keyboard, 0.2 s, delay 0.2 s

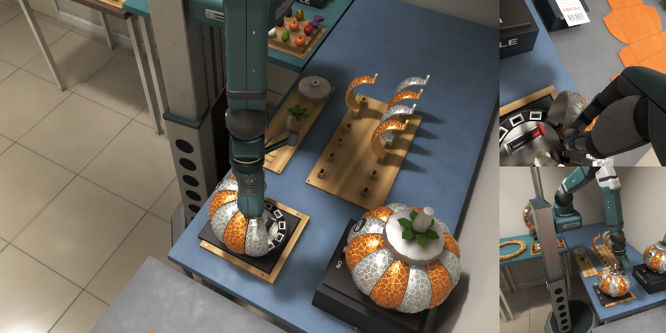R 13 797 503, 6 93 35, -8 36 -93, 0, tips 15 38 125, 17 56 125, 7 45 63. Base. Camera 978, 0 79 61, 100 0 0

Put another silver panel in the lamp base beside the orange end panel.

> r9 s4 i1 q1 z10 thumb 0 -5 -1 index -1 5 0 middle 0 -2 3
